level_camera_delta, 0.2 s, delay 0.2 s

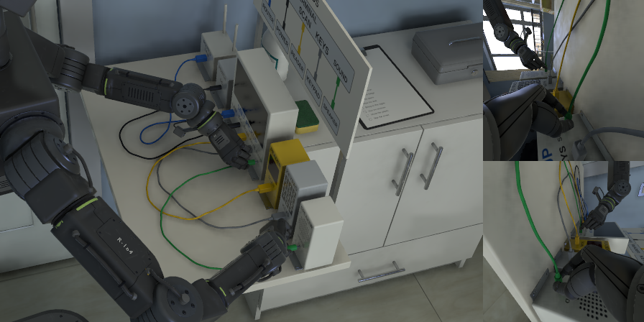R 220 1366 1077, 63 73 24, -36 0 93, 2, tips 14 28 104, 13 48 105, 6 37 55, -8 35 49, -19 34 44. L 130 1366 1326, 67 71 23, -32 0 95, 1, tips 14 -30 104, 13 -49 106, 5 -38 54, -9 -36 48, -18 -35 44. Base. Camera 2263, 6 72 70, 100 -9 0

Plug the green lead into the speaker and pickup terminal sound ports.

R507501500500500500498t502525489i505475487m500500499r500500498l500500499 L506501504500500500499t503475488i505525487m500500499r500500499l500500499
